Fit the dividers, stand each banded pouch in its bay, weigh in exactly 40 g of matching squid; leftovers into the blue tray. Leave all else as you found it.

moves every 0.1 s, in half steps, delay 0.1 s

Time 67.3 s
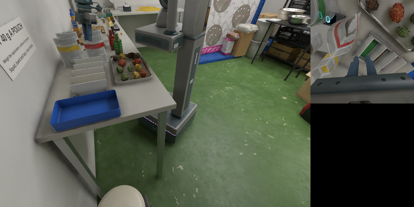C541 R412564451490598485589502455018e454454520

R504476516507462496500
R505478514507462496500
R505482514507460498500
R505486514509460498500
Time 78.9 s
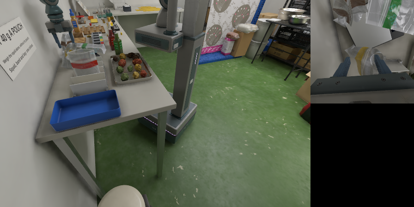C541 R376575455500600500593500536064e433489516

hold
hold
hold
hold
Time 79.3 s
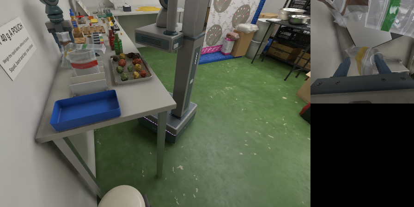C541 R376575455500600500593500536064e433489516

hold
hold
hold
hold
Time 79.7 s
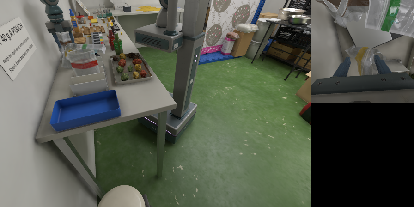C541 R376575455500600500593500536064e433489516

hold
hold
hold
hold
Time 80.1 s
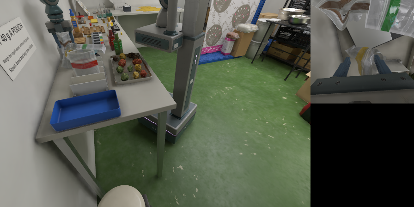C541 R376575455500600500593500536064e433489516

hold
hold
hold
hold
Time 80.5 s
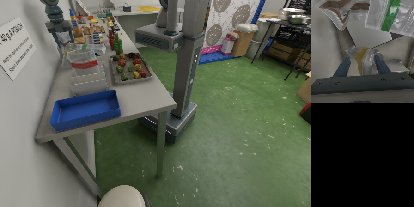C541 R376575455500600500593500536064e433489516

hold
hold
hold
hold
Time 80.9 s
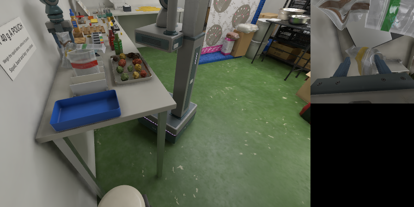C541 R376575455500600500593500536064e433489516

hold
hold
hold
hold
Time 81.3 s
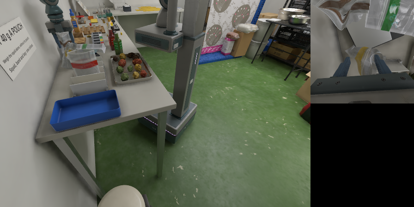C541 R376575455500600500593500536064e433489516

hold
hold
hold
hold
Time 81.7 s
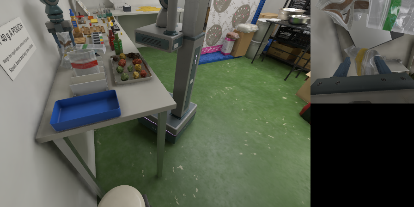C541 R376575455500600500593500536064e433489516

hold
hold
hold
hold
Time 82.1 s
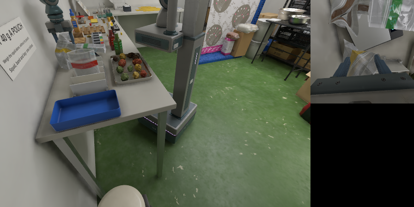C541 R376575455500600500593500536064e433489516

hold
hold
hold
hold
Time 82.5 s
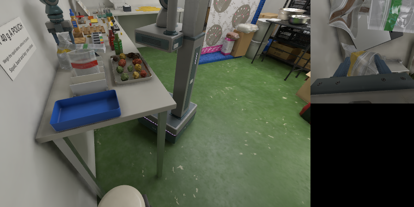C541 R376575455500600500593500536064e433489516

hold
hold
hold
hold
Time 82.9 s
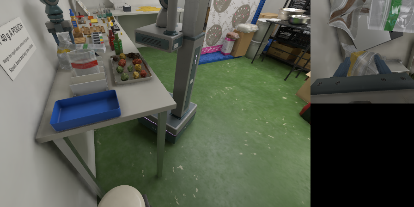C541 R376575455500600500593500536064e433489516

hold
hold
hold
hold
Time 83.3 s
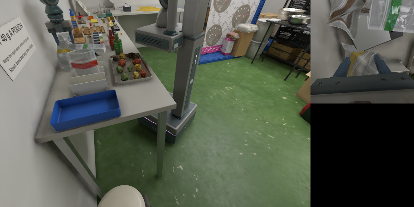C541 R376575455500600500593500536064e433489516

hold
hold
hold
hold
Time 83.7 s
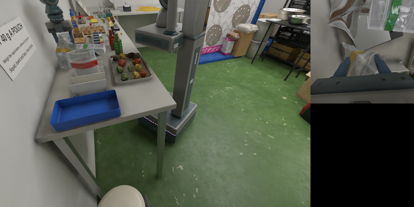C541 R376575455500600500593500536064e433489516

hold
hold
hold
hold
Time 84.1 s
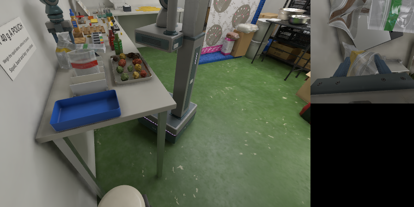C541 R376575455500600500593500536064e433489516

hold
hold
hold
hold
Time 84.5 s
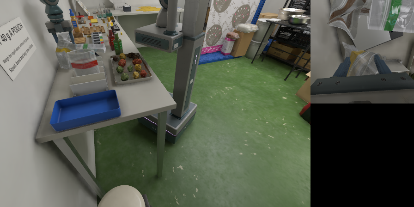C541 R376575455500600500593500536064e433489516

hold
hold
hold
hold
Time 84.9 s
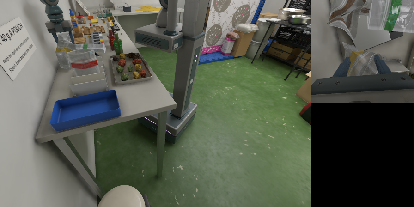C541 R376575455500600500593500536064e433489516

hold
hold
hold
hold
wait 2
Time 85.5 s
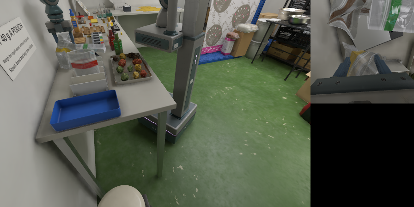C541 R376575455500600500593500536064e433489516

hold
hold
hold
hold
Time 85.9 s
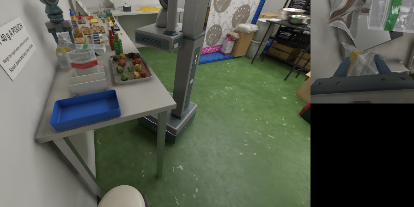C541 R376575455500600500593500536064e433489516

hold
hold
hold
hold
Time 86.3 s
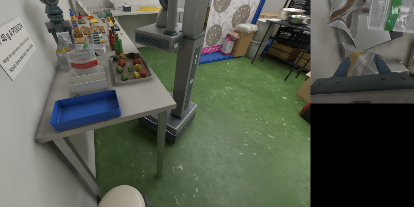C541 R376575455500600500593500536064e433489516

hold
hold
R500480500
R500460500
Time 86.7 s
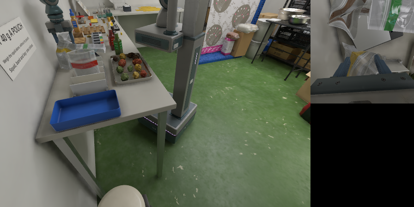C541 R376575455500600500593500536064e433489516

R500448500
R502450499e505482503
R505450489
R506452477
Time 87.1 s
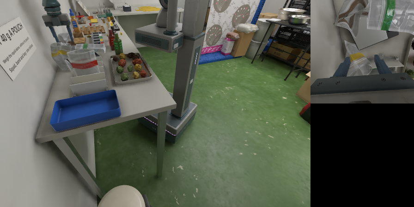C541 R376566455500600500593500536064e434485517

R511456457
R515462442500500500467
R518468439
R516472446
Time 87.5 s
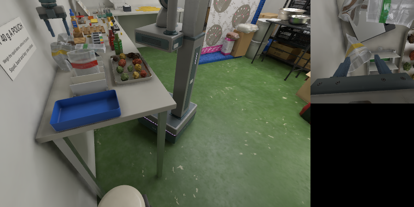C541 R377558449500600500593500536064e436482512

R509482467
R503494488
hold
hold
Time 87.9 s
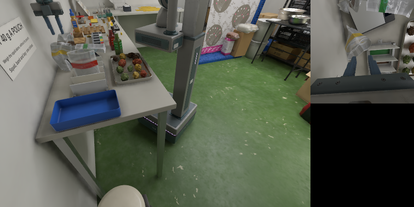C541 R380553440500600500593500536031e437483505

hold
hold
hold
hold
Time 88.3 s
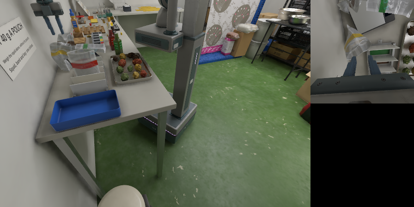C541 R380553440500600500593500536031e437483506

hold
hold
hold
R500500500500502500470
R500500500500516500500
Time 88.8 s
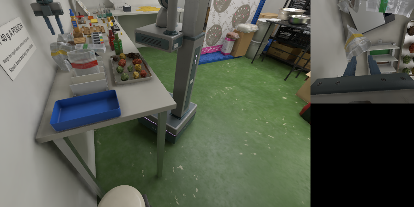C541 R380553440500600500593500536031e437483506

R499502502500530500500
R497500503500538500500
R497502503500540500500
R497502503500540500500
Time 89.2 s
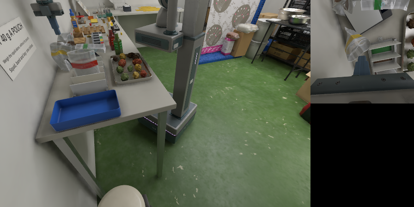C541 R379554440500600500598500519000e438482505

R497502503500538500500
R497502505500538500500
R497502503500540500500
R498502501500540500500
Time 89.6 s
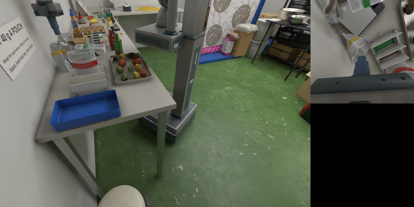C541 R379554441500600500600500492000e438482504

R498500501500538500500e499502502
R497500503500538500500
R497502505500540500500
R497502503499540502500
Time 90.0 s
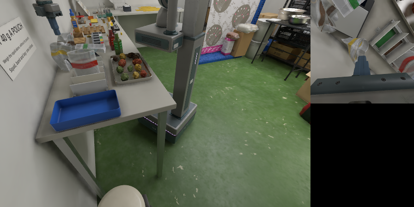C541 R378555441500600500593500464000e438482504

R498502501499538502500
R499502504500538500500
R497502503500540500500
R497502503500540500500
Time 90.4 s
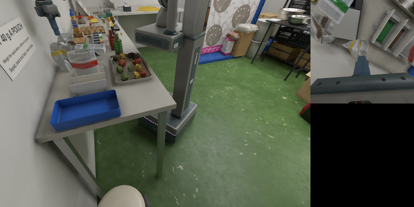C541 R377555442500600500580500440000e439481503

R497502503500536500500
R499502504500522500500
hold
R500498500500502500500
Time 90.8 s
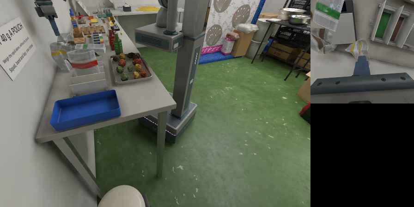C541 R377556443500600500563500423000e439480502

hold
R500500500
R502504501498500501500
R506518502490500514500
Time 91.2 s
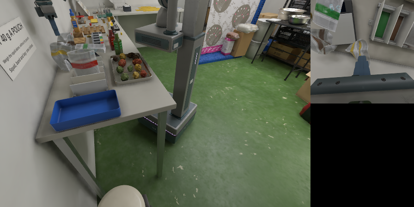C541 R377556443500600500563500422000e439480502

R510532503481498524500
R511538505481498524500
R506536502485500517500
R499536498492500508500
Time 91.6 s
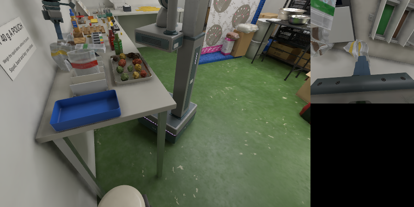C541 R378561443487599490563501422000e441473510

R495534497
R495534497
R495532495
R495532495
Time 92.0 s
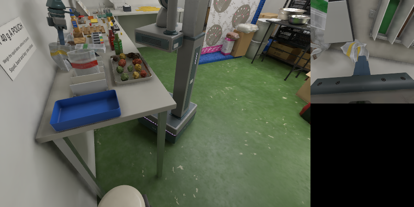C541 R378568443484598487563500422000e440474510

R495530497500500500530
R496520499
hold
hold
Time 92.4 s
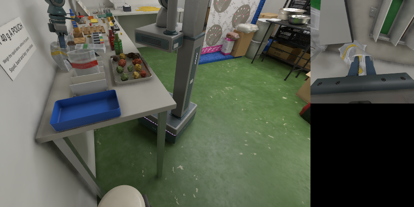C541 R377574442484598487563500422029e439478509

R502500501499500502534
hold
R500500500500500500500
hold
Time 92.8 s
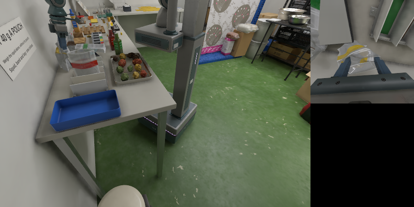C541 R377574442483598487563500422061e439478509

hold
hold
R502498501
hold
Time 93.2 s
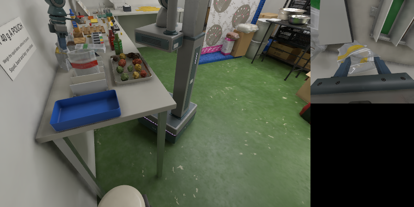C541 R377574442484598487563500422061e439478509

R502498501
R502498501
hold
R502498501
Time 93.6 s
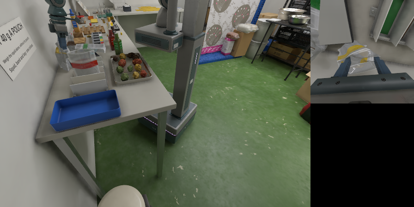C541 R377574442484598487563500422061e439478509

hold
hold
hold
hold
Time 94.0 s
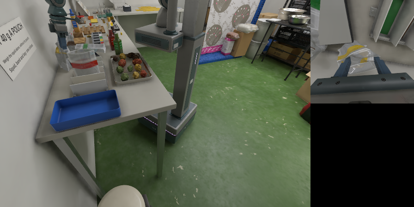C541 R377574442484598487563500422061e439478509

hold
hold
hold
hold
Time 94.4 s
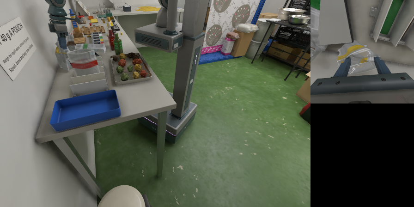C541 R377574442484598487563500422061e439478509

hold
hold
hold
hold
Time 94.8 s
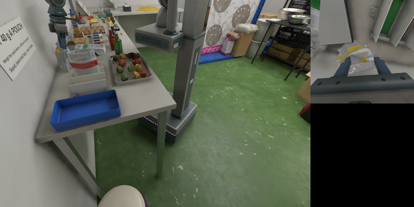C541 R377574442484598487563500422061e439478509

hold
hold
hold
hold
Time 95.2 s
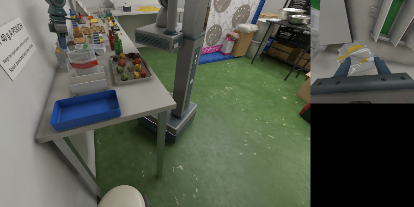C541 R377574442484598487563500422061e439478509

hold
hold
hold
hold
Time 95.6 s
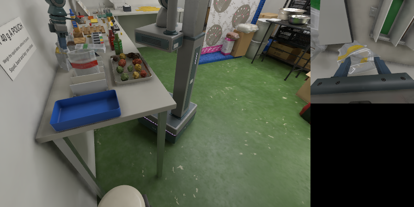C541 R377574442484598487563500422061e439478509

hold
hold
hold
hold
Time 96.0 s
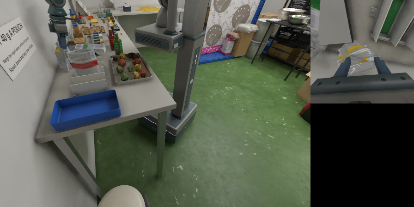C541 R377574442484598487563500422061e439478509

hold
hold
hold
hold
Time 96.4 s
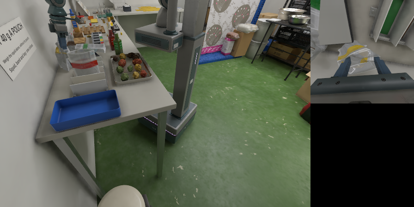C541 R377574442484598487563500422061e439478509

hold
hold
hold
hold
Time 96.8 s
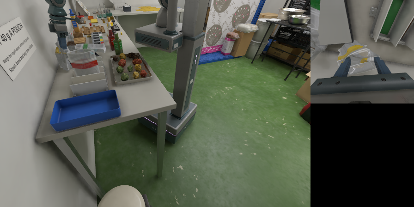C541 R377574442484598487563500422061e439478509

hold
hold
hold
hold
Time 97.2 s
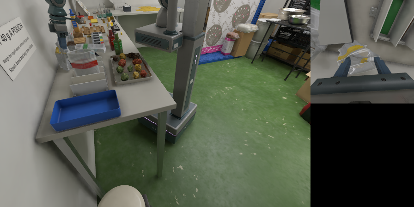C541 R377574442484598487563500422061e439478509

hold
hold
hold
hold
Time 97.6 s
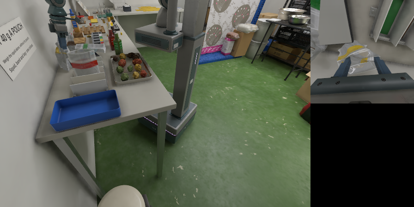C541 R377574442484598487563500422061e439478509

hold
hold
hold
hold
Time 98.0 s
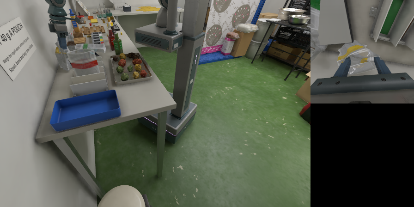C541 R377574442484598487563500422061e439478509

hold
hold
hold
hold
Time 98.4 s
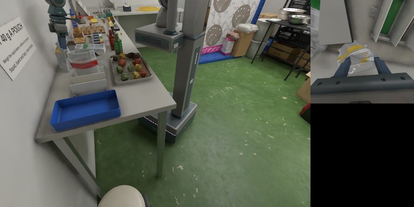C541 R377574442484598487563500422061e439478509

hold
hold
R500498500500500500507
hold
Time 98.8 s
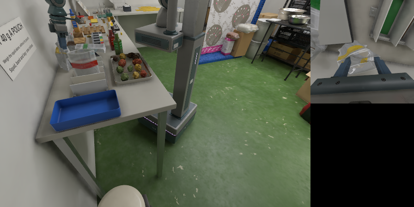C541 R377574442484598487563500422062e439478509

hold
hold
hold
hold
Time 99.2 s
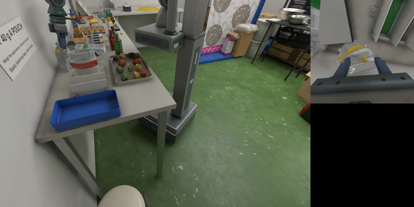C541 R377574442483598487563500423063e439478509

hold
hold
hold
hold
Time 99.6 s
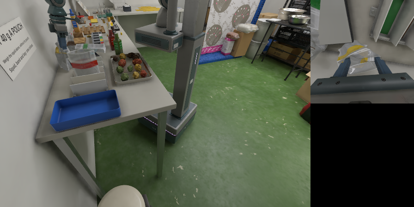C541 R377574442483598487563500423063e439478509

hold
hold
hold
hold
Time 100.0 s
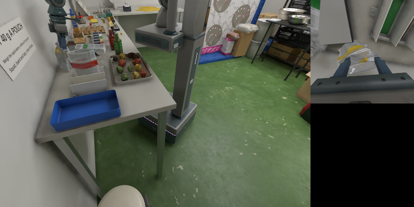C541 R377574442483598487563500423063e439478509

hold
hold
hold
hold
hold
